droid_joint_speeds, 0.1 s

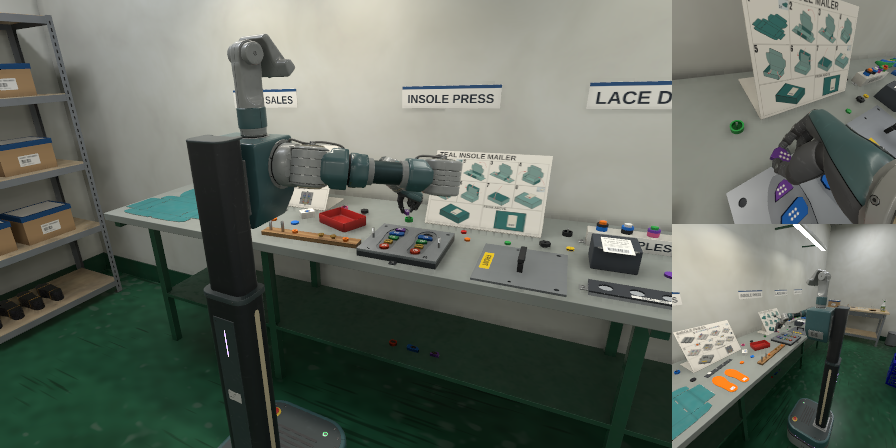R joints 76 58 -89 110 37 -74 118, 594 -233 94, 27 24 -93, 66 -75 -1, 7, tips 15 31 124, 15 61 126, 7 45 63, -10 42 56, -22 41 51. Torso joints 721. Base. Camera -795 -733 603, 81 47 -35, 49 -87 -4

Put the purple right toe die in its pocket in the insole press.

[0.02, 0.73, -0.04, -0.18, 0.85, 1.46, -1.98, 1.00, 0.000, 0.000, 0.000, 0.000, 0.000, 0.000, 0.000, 0.000, 0.000, 0.000, 0.000, 0.000, 0.000, 0.000, 0.000, 0.000, 0.000, 0.000, 0.00]
